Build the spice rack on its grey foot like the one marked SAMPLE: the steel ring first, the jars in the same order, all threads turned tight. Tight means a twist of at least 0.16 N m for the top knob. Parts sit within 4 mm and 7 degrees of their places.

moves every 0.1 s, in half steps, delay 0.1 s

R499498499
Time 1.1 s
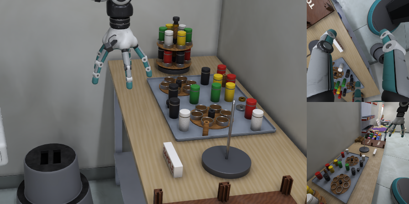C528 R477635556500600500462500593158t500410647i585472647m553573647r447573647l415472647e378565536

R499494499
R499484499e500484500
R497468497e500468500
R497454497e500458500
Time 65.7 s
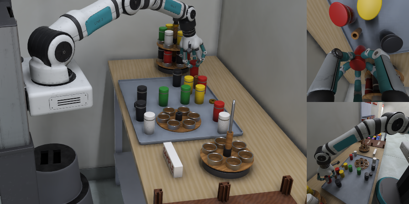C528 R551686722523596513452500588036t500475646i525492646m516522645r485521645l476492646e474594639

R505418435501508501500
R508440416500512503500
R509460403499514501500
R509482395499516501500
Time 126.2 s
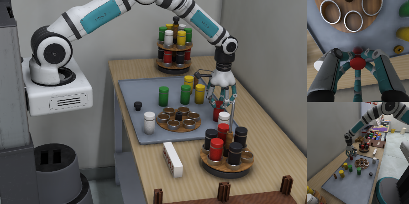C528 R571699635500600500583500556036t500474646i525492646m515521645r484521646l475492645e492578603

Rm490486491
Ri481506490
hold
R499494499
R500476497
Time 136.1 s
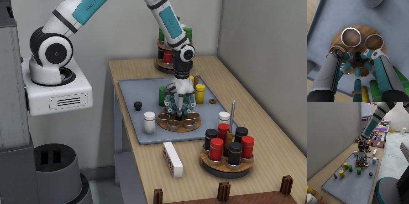C528 R530707630500600500503500600034t500475647i524492647m515521646r485520647l476492647e477561603

R500510497t500505500i495502500m497496500r503496500l505502500
Rt500501500i499500500m499498500r501499500l501500500
Rt500505498i494502497m497495498r504495497l506502497
R499498499t500509495i489504493m494491494r507490493l511503494
Rt500513492i482506489m490486490r511485489l517505490
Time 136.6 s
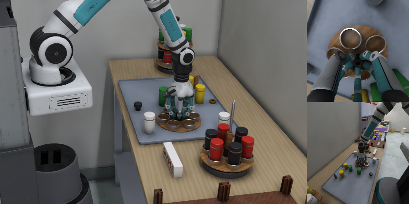C528 R530709630500600500503500600025t500480647i520494647m513517647r488517647l480494647e479563604

Rt500515491i480507488m488484488r512483488l520506488
Rr512483488
Ri480507488m488483489r512482488l520506488
Rt500515492m488483488r513482487
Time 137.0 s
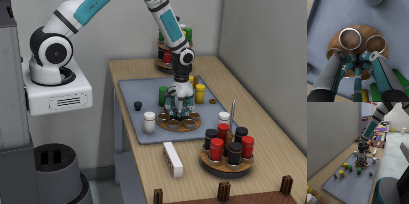C528 R530709630500600500503500600022t500482646i518494645m511516645r489516646l482494645e479563604

Rt500515491i479507487m488482487r513481486l521507487
R500494497t500516491l521508486
R500476497i478508486r514480486l522508486
R499452499t500517490m487481486r514480485l522508485
R499424499i477508485r514479484l523507485
R500402497t500518489i476509484m486479484r515478483l524508484
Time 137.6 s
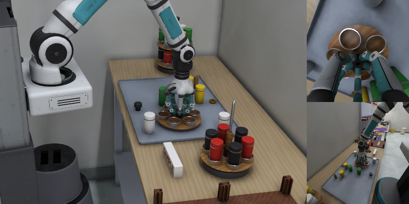C528 R530705630500600500503500600022t500482646i517494645m511516645r489516645l482494645e476560603

R500390497i475509483m485479483r515477482l525508483
R500388494
R504390490
R509392481
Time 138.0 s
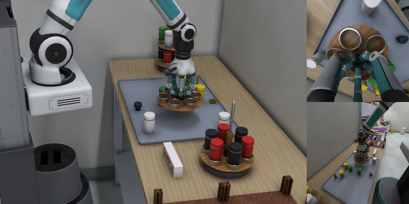C528 R530683630500600500503500600021t500482646i517494645m511516645r489515645l482494645e465549597

R515398468
R522404455500504500500
R532416440500512500500
R539428427500518500500
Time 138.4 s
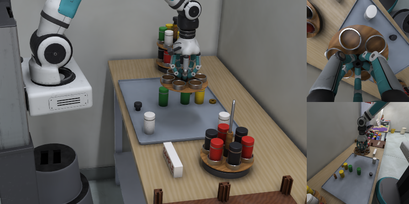C528 R534662624500600500504500600021t500482646i517494645m511516645r489515645l482494645e455543590

R545444414500522500500
R548458408500522500500t500519488m486479484l525509483
R549470407499520501500
R549474404499518501500
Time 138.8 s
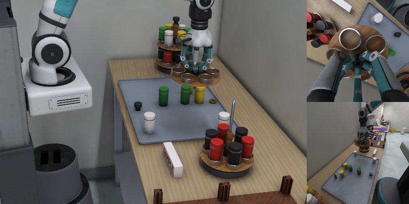C528 R543650607500600501519499598021t500482646i517494645m511516645r489515645l482494645e454541583

R549478404500518500500
R549476404500520497500
R549478404499520499500
R550476405499518499500
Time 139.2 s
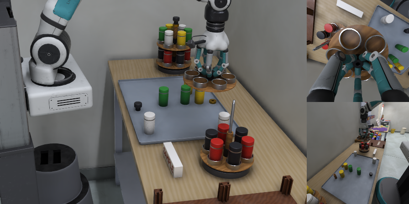C528 R553645587500600501533499595021t500482645i517494645m511516645r489515645l482494645e459543578

R550478405500518500500
R548480408500518500500
R540492420499516499500i476510484m487478484
R531504439499512499500
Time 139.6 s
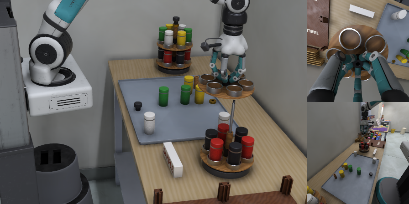C528 R564641567500600501545499589021t500482645i517494645m511516645r489515645l482494645e467547572

R517516464
R506524484500502500500
R500516497
hold
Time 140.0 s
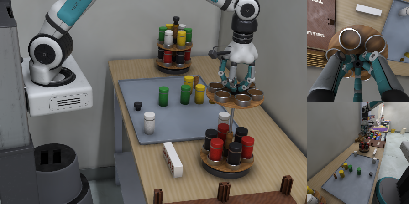C528 R569644558500600501550500587021t500482645i517494645m511516645r489515645l482494645e472551568

R497496500499500499500
hold
R497498500
R497502500500502500500
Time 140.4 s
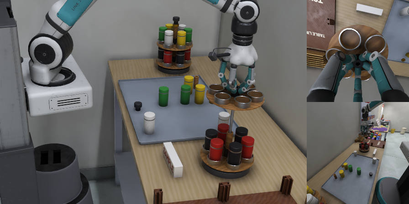C528 R569645558500600500550500586021t500482645i517494645m511516645r489516645l482494645e472551568

R496506502
R496508502500502500500i476510483r514476482l524509483
R497510500500502500500
R497510500
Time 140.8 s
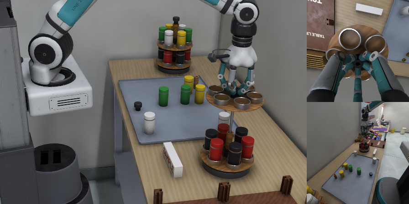C528 R568646558500600500551500586021t500482645i517494645m511516645r489515645l482494645e472551569

R497508500
R497508500
R497508500
hold
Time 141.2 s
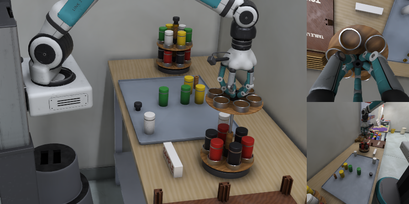C528 R568649558500600500552500586021t500482645i517494645m511516645r489515645l482495645e473551568

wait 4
R497496500
hold
hold
R497512500
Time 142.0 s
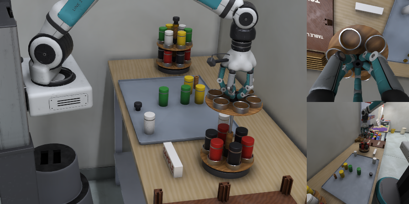C528 R568650558500600500552500586021t500482645i517494645m511516645r489515645l482495645e473551568

R497528500
R497548500
R497560500
R497572500
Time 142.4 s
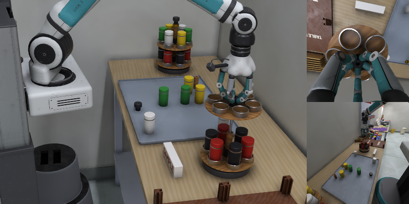C528 R568655558500600500552500586021t500482645i517494645m511516645r489515645l482495645e475553568

R497574500501502499500
R496566502
R496552502
R497536500
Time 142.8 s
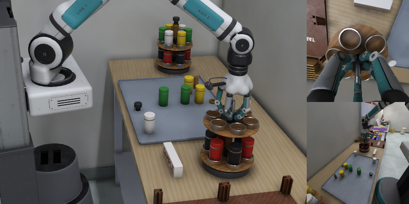C528 R568671558500600501553499585021t500482645i517494645m511516645r489515645l482495645e480557568

R497526500t500514492i482508488m489483488r511481487l519507488
R496512502t500505498i493503497m496494497r504493497l507502497
R496502502t500499500i501500500m501500500r500500501l499500500
Rm501500500r500501500
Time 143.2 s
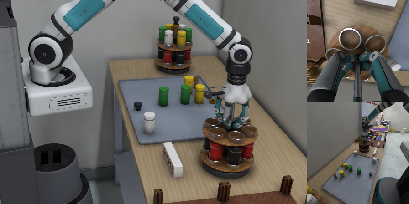C528 R568677558500600501553499585022t500482646i518494645m511516645r488516646l482494645e482559567

Rt500500499m501500499l500500499
Rt500500499i501500499m500500499r500500498l500500499
Rt500498500i502499500m501502500r499501499l499500499
Rt500498500r499501499
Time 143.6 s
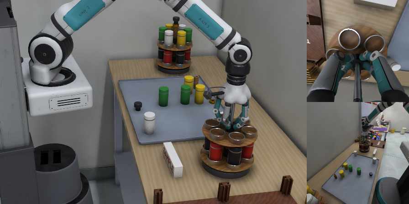C528 R568677558500600501552499585026t500480646i519494645m512517645r487518646l479493646e482559567

hold
Rm500500499
R499498499m499499500
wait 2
R497476500t500499500i501500500m500500501l500500501
R497452500i502500501m501501501r500501501l499499501
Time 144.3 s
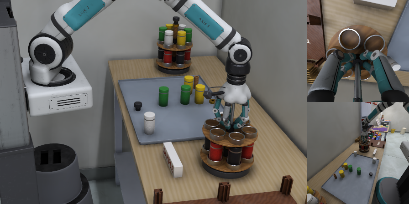C528 R568677558500600501552499585028t500478646i521493646m512518645r486518645l478493645e482559567

R499422499t500498501
R499404499
R499392501m501501500
R496394507500498500500
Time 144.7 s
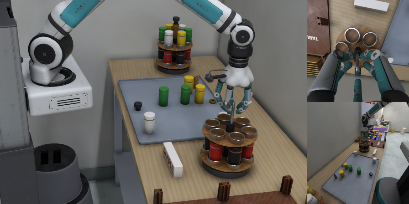C528 R568660558501600501553499585031t500476647i522493646m513519646r486519646l478493646e477554568

R495410533500496500500
R493436561499492499500
R489478587499490499500
R487512598497488497500
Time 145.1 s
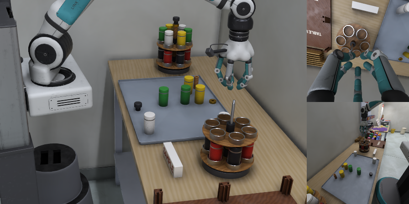C528 R567643567502600500549499587032t500476647i522493646m514519646r486519646l478493646e470549571

R485530603497488497500
R487532604499488499500
R487532601500488497500
R487532601498488496500
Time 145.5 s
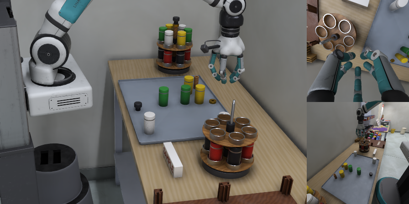C528 R565650589503600498541501591032t500476647i522493646m514519646r486520646l478493646e469549579

R485532600498488496500
R487532601500488497500
R487532601500488497500
R487532601499488499500
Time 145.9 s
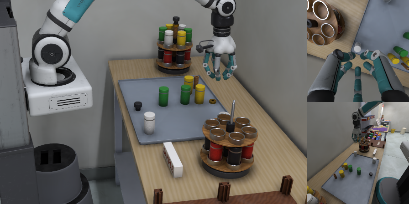C528 R563657611506600497533501594032t500476647i522493646m514519646r486519646l478493646e470550587

R487532601499486499500
R487532601500486497500
R487532601498488496500
R488532600498488496500
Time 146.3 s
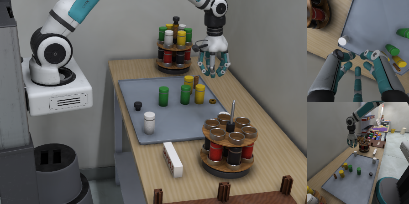C528 R560665636508600495523503597032t500476647i522493646m514519646r486520646l478493646e474556600

R488532600500488497500
R488532600500488497500
R487532601498488496500
R485532600498488496500
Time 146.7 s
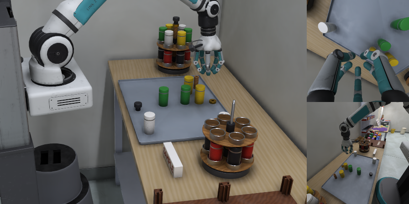C528 R559671655510599495515504599032t500476647i522493646m514519646r486519646l478493646e476562608

R487532598500488497500
R488532600500488497500
R488532600500486497500
R488532600500486497500
